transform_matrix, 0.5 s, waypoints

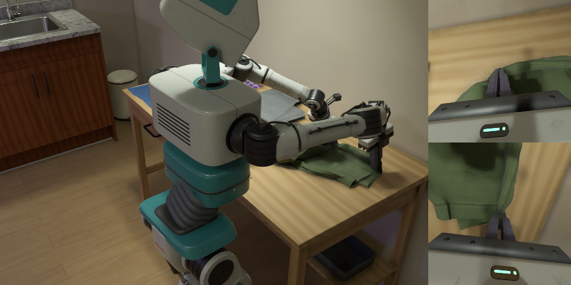R 663 -216 828, 24 -2 -97, 97 -8 24, 8. L 677 -3 829, 50 -4 -87, -8 -100 0, 4. Base. Camera -613 -928 1771, 51 68 -53, 79 -61 -2
right matrix: 0.082 0.968 0.238 0.663 0.997 -0.079 -0.022 -0.216 -0.002 0.239 -0.971 0.828; gripper: 0.008
left matrix: 0.863 -0.085 0.498 0.677 -0.073 -0.996 -0.043 -0.003 0.500 0.000 -0.866 0.829; gripper: 0.004
base: 0.000 0.000 0.000

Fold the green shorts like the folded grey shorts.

right matrix: 0.082 0.968 0.238 0.666 0.997 -0.079 -0.022 -0.217 -0.002 0.239 -0.971 0.829; gripper: 0.044
left matrix: 0.863 -0.085 0.499 0.677 -0.073 -0.996 -0.043 -0.004 0.501 0.001 -0.866 0.829; gripper: 0.000
